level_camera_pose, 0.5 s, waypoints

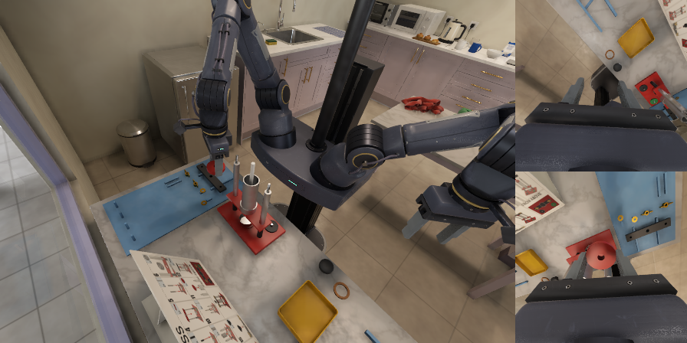R -81 484 512, 0 100 0, -38 0 92, 54. L 391 397 253, 0 100 0, -99 0 12, 63. Base. Camera 762, 7 70 72, 100 -9 0
R480621378500600500462500592054 L598599313500600500401500512063 B500500500

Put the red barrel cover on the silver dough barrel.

R500602374500600500461500592050
